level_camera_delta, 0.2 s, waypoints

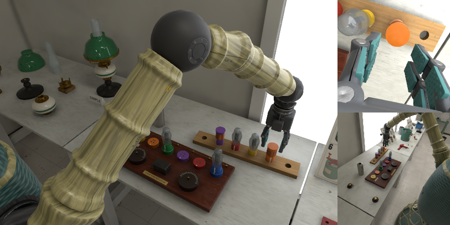R 346 716 712, -1 100 0, 87 1 -50, 49. Camera 852, -3 62 79, 100 5 0

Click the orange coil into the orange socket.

R507511513500499500500
